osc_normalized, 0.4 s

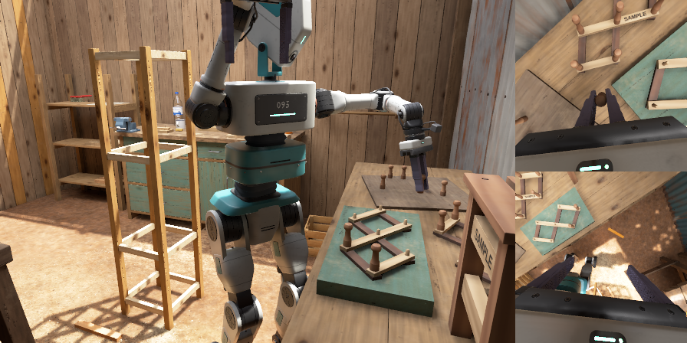R 405 -241 544, 0 0 -100, 0 -100 0, 128. L 398 411 128, 25 4 -97, 13 -99 -1, 22. Base. Camera 1126 -659 515, -83 48 -27, 50 87 -1

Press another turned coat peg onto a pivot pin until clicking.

[0.000, 0.000, 0.000, 0.000, 0.000, 0.000, -1.00, 0.330, -0.607, 0.039, -0.003, 0.003, -0.053, 1.00, 0.000, 0.000, 0.000]
